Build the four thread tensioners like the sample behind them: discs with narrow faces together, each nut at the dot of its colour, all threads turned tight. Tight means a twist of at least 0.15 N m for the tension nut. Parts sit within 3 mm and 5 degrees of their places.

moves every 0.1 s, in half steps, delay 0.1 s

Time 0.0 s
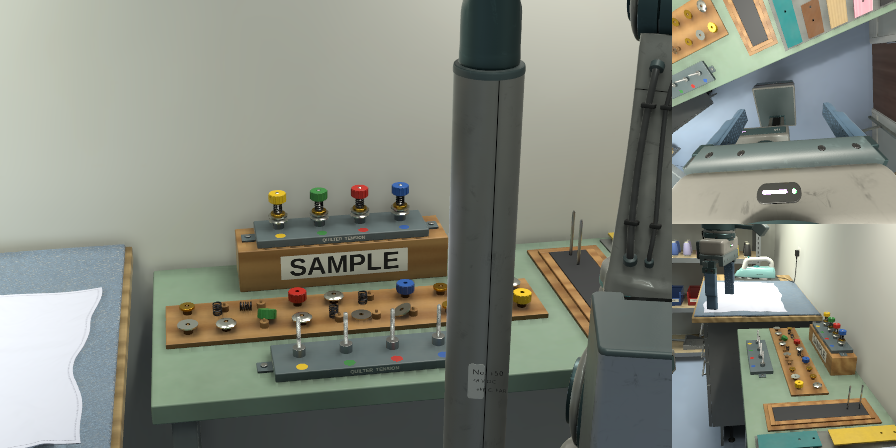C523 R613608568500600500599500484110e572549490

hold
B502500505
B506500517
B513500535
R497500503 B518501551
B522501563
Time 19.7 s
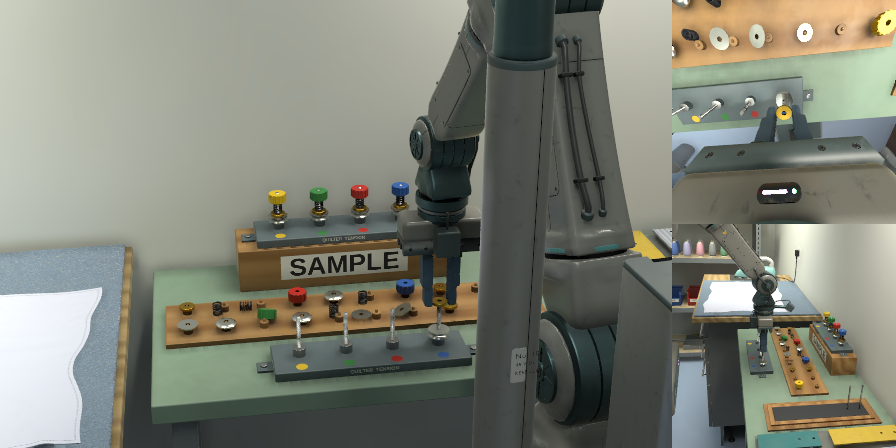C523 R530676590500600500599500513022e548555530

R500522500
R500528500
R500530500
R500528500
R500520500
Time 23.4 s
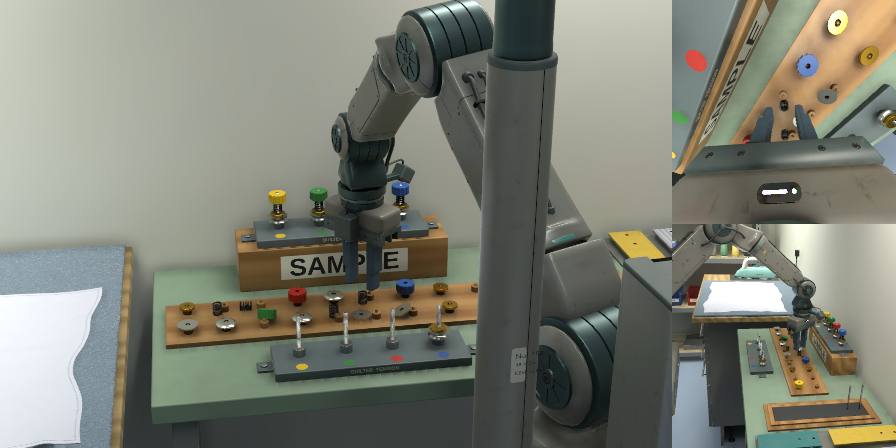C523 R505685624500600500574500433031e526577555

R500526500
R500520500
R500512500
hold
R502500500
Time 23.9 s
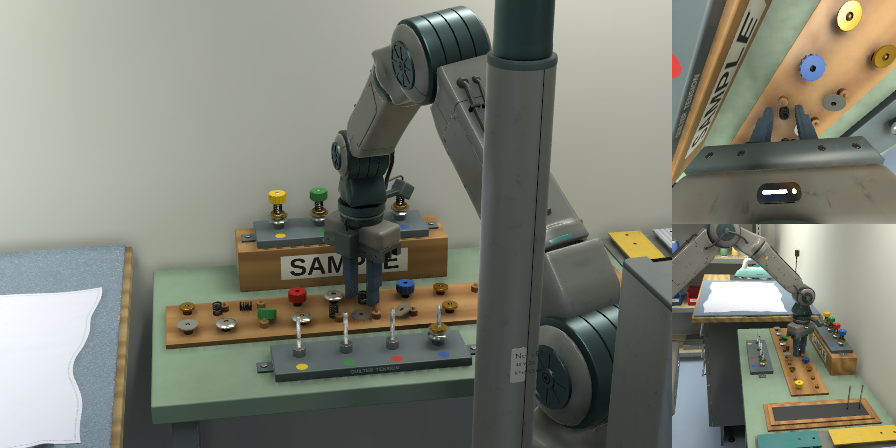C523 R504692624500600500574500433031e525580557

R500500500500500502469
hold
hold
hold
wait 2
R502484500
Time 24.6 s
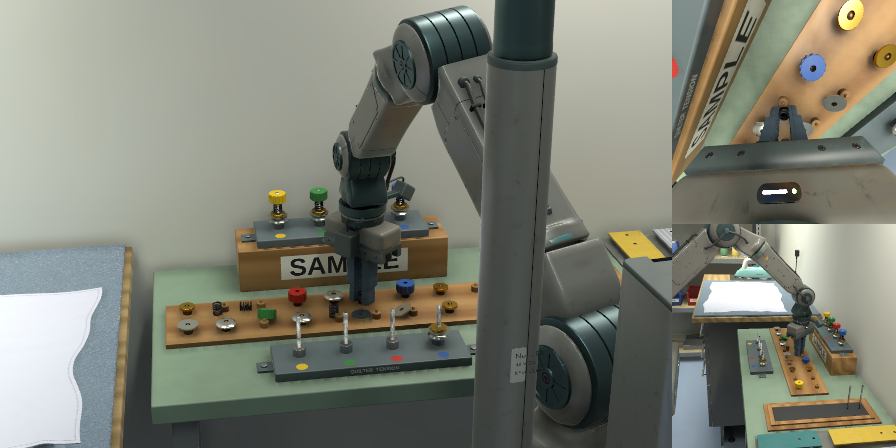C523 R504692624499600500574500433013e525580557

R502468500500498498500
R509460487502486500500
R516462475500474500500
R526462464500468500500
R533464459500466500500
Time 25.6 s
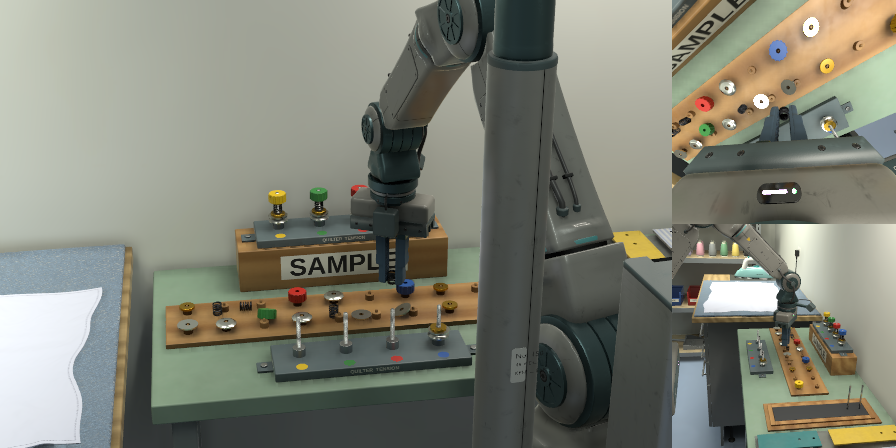C523 R516676608500600500595500470013e537564542

R540490446500464500500
R540492446500466500500
R540496448500468500500
R533498459500472498500
R523500469500478498500
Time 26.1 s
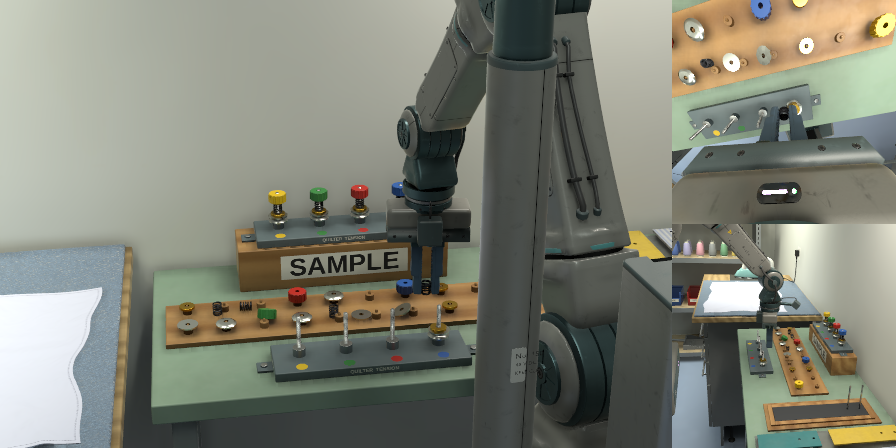C523 R527674594499600501600501502013e546556531

R513502484500486500500
R505500495498496500500
hold
R499500502
hold
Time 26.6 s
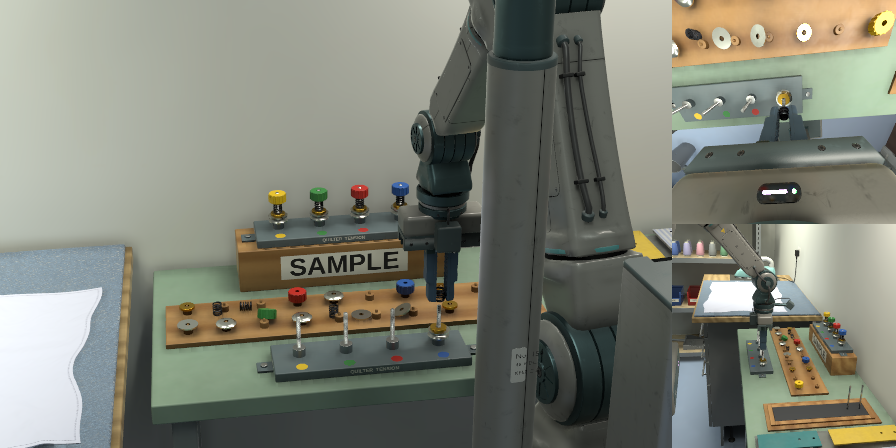C523 R530674590500600500599500513013e548555528

R500506500
R500510500
R500516500
R500522500
R500532500
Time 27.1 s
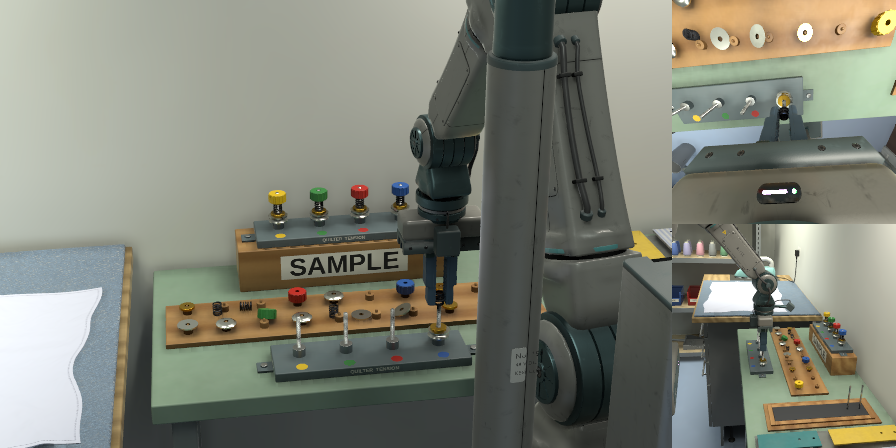C523 R530676590500600500599500513013e548555530

R498540500
R500532500
R500518500
hold
hold
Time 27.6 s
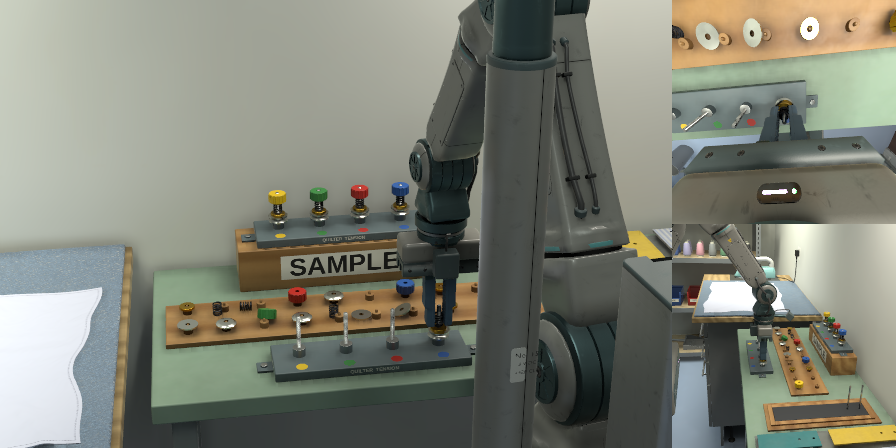C523 R530684590500600500599500513013e546558535

hold
R500500500502500500529
hold
hold
hold
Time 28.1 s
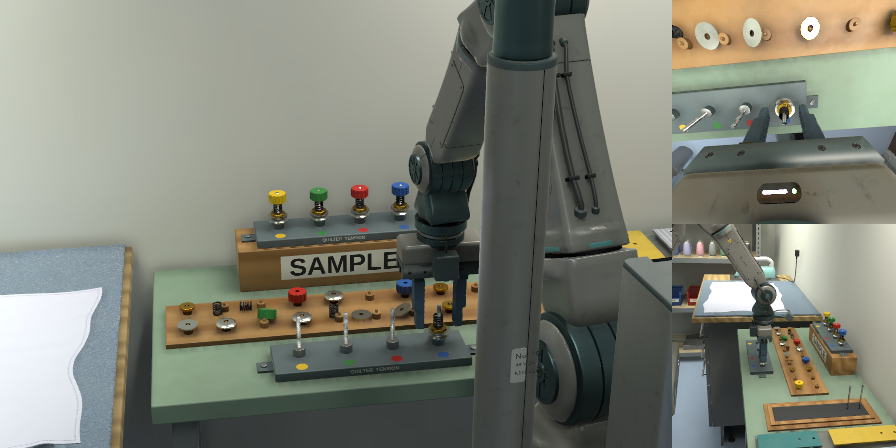C523 R530684590500600501599500513042e546558535

R499496511
R496488526
R492484550
R486484574
R481490587
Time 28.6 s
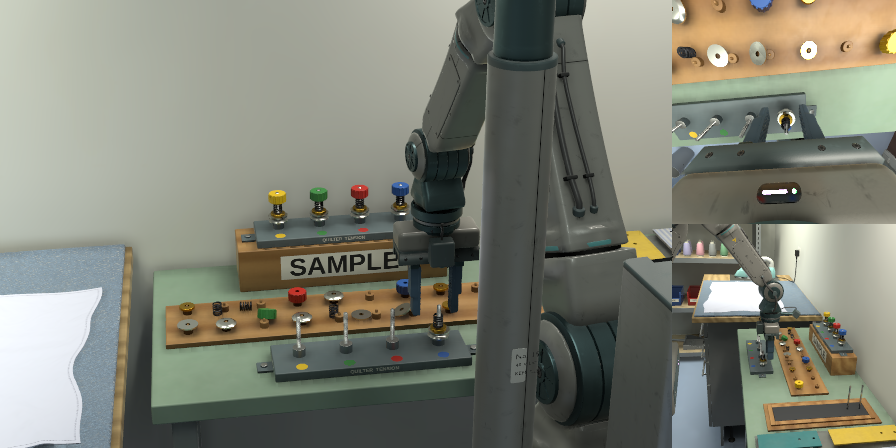C523 R528681598500600501599500513042e545559537

R478498590
R478504590
R478512590
R479514580
R484514560
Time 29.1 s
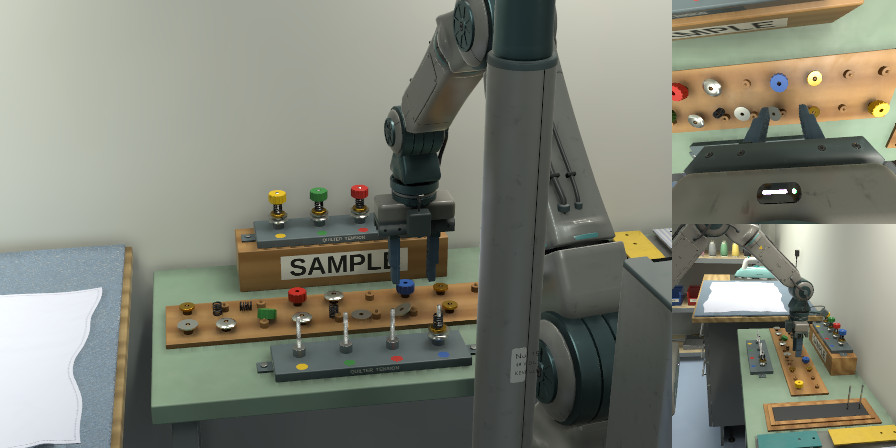C523 R523682622500600500599500513042e541570552

R491508537
hold
hold
hold
R500500500
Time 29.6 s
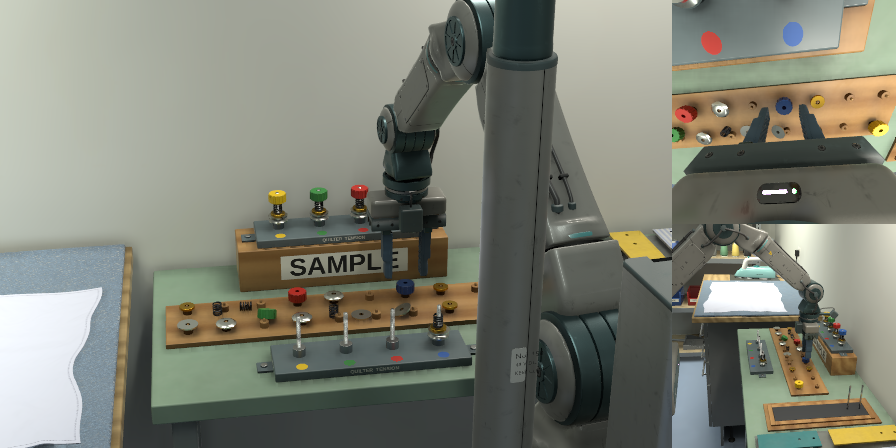C523 R521683629500600500599500513042e540575559

R500506500
R500516500
R500524500
R500526500
R500522500
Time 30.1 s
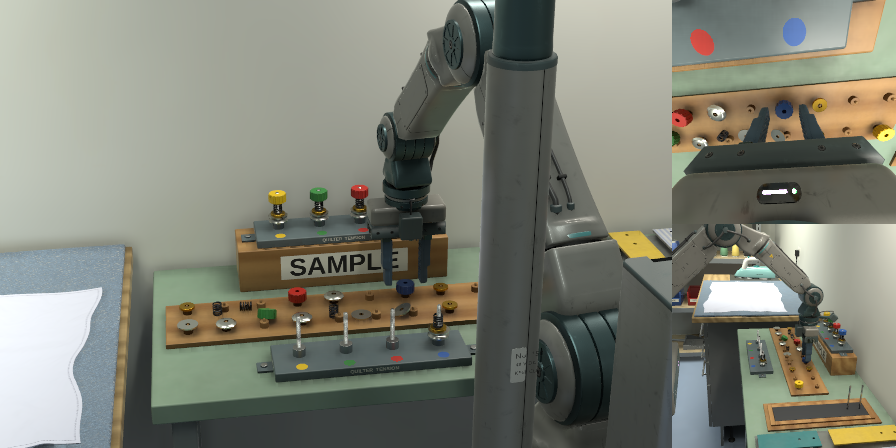C523 R521687629500600500599500513042e540577560

R500514500
R500508500
hold
hold
R500498500498500500460
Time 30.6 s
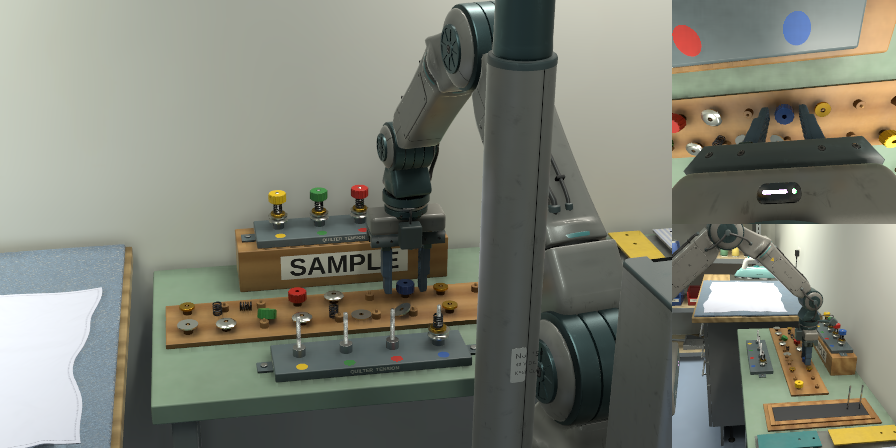C523 R521690629500600501599500513042e539578561

R500498500498500500460
R502500500500500500471
hold
hold
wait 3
R500484500
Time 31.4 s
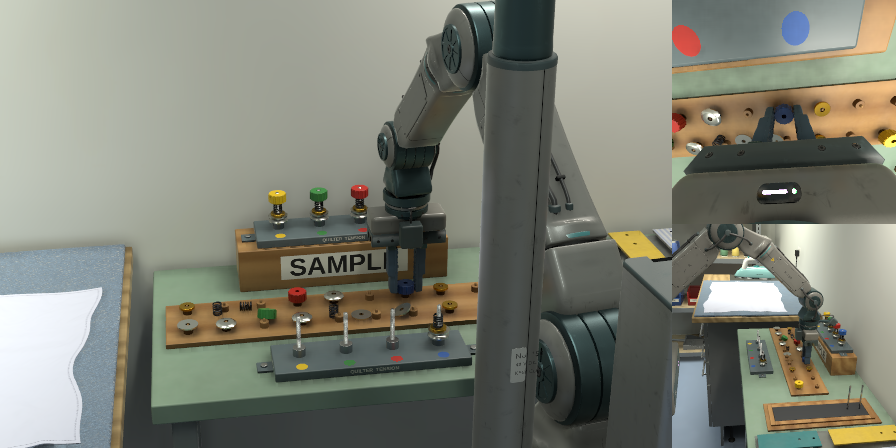C523 R521690629500600500599500513027e539578561

R501468496
R505458478
R509456456
R515456436
R519462423
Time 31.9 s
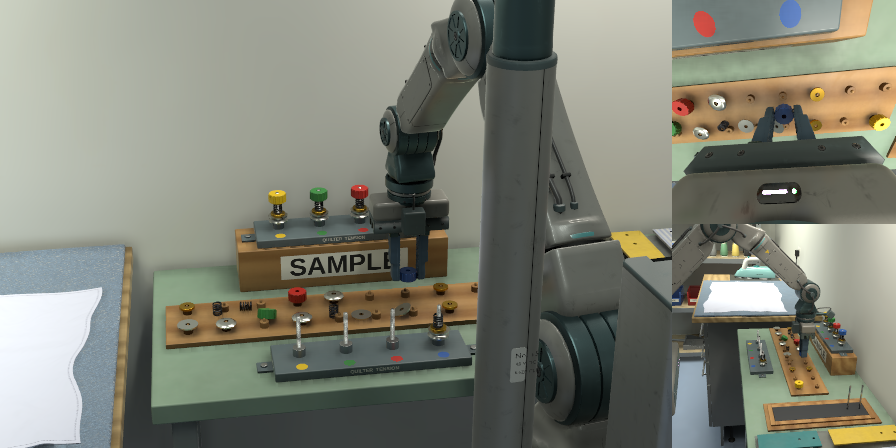C523 R522682624500600500599500513027e541572555

R520470416
R521478412
R521486412
R521492414
R517496430
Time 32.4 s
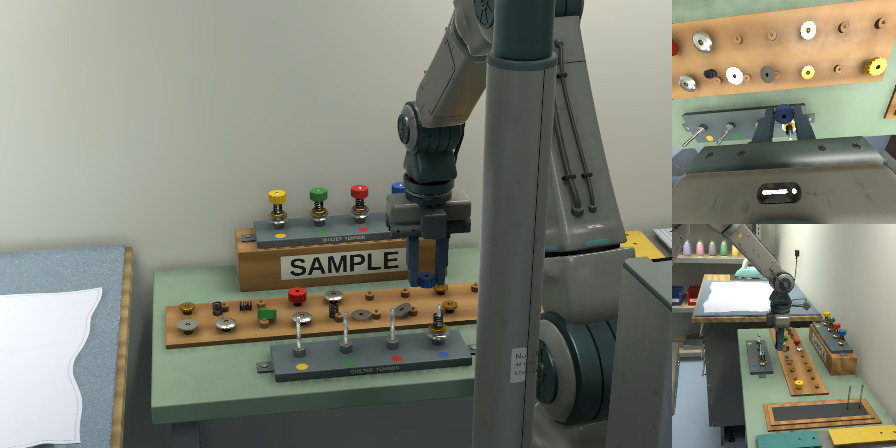C523 R527675601500600501599500513027e546559537

R512500449
R506502474
hold
hold
hold
